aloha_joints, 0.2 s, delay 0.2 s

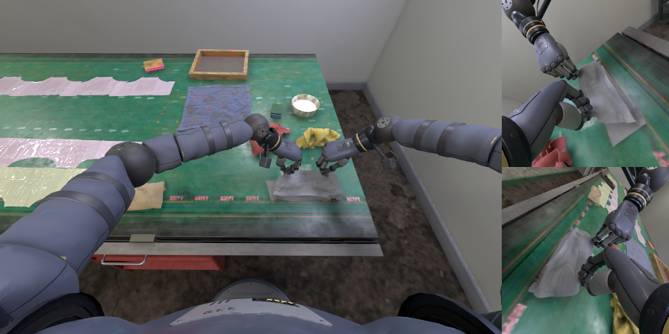R joints 82 53 -113 80 -43 49 91, 515 -262 916, 1 4 -100, 4 100 4, 0, tips 15 45 122, 23 55 124, 6 51 122, -10 43 56, -22 42 51. L joints 64 7 -85 69 87 -49 -36, 518 -125 917, 0 -3 -100, -3 100 -3, 0, tips 14 -41 123, 23 -53 124, 6 -52 123, -10 -43 56, -22 -42 51. Torso joints 800. Base. Head 0 55. Camera 123 0 1500, 57 0 -82, 0 -100 0
[1.117, 0.131, -1.475, 1.204, 1.511, -0.850, -0.620, 0.00, 0.014, -0.041, 0.123, 0.023, -0.053, 0.124, 0.006, -0.052, 0.123, -0.010, -0.043, 0.056, -0.022, -0.042, 0.051, 1.431, 0.933, -1.979, 1.397, -0.750, 0.847, 1.588, 0.00, 0.015, 0.045, 0.122, 0.023, 0.055, 0.124, 0.006, 0.051, 0.122, -0.010, 0.043, 0.056, -0.022, 0.042, 0.051, 0.800, 0.000, 0.000, 0.000, 0.001, 0.960]

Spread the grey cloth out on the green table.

[1.187, 0.188, -1.481, 1.345, 1.506, -0.883, -0.503, 0.00, 0.017, -0.058, 0.116, 0.021, -0.046, 0.121, 0.006, -0.047, 0.121, -0.010, -0.043, 0.056, -0.021, -0.042, 0.050, 1.538, 0.990, -1.998, 1.514, -0.794, 0.875, 1.698, 0.00, 0.017, 0.057, 0.116, 0.021, 0.047, 0.121, 0.006, 0.048, 0.121, -0.010, 0.043, 0.056, -0.022, 0.041, 0.052, 0.800, 0.000, 0.000, 0.000, 0.000, 0.960]
